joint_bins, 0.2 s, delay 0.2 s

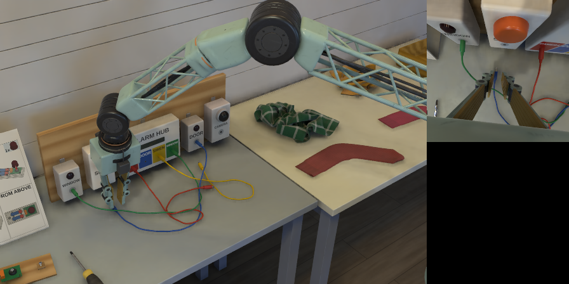R joints 46 66 63 -13 44 56, 719 -797 44, -1 -20 -98, -100 6 0, 23. Torso joints 203. Camera 1257 413 1127, -50 -66 -56, -80 59 1

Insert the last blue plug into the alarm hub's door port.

128 129 128 128 127 129 34 128
